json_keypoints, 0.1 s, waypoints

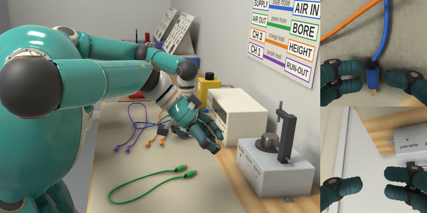R 469 -374 169, 71 -22 -67, 27 96 -3, 23, tips 0 -21 129, 12 19 130, -12 19 130. L 479 48 11, -1 -1 -100, 81 59 -1, 23, tips 0 21 130, 12 -19 130, -12 -20 131. Base. Camera 236 -1039 512, 13 93 -34, 99 -13 2
{"right": {"points": [384.0, -347.6, 249.4, 463.2, -395.0, 169.7, 475.0, -353.5, 168.5], "thumb": [0.0, -20.9, 129.4], "index": [11.5, 19.3, 130.1], "middle": [-11.5, 19.4, 130.1]}, "left": {"points": [480.6, 49.3, 131.3, 496.8, 61.1, 11.0, 462.0, 35.7, 11.6], "thumb": [0.0, 20.6, 129.7], "index": [11.5, -19.4, 130.4], "middle": [-11.5, -19.7, 130.7]}, "base": [0.0, 0.0, 0.000]}

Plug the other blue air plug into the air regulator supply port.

{"right": {"points": [383.9, -347.7, 249.5, 463.1, -394.8, 169.6, 475.0, -353.2, 168.6], "thumb": [0.0, -21.2, 129.2], "index": [11.5, 19.6, 130.3], "middle": [-11.5, 19.6, 130.3]}, "left": {"points": [480.5, 49.7, 117.6, 496.7, 61.5, -2.6, 461.8, 36.0, -2.1], "thumb": [0.0, 20.9, 129.9], "index": [11.5, -20.0, 130.2], "middle": [-11.5, -19.8, 130.8]}, "base": [0.2, 0.0, 0.000]}
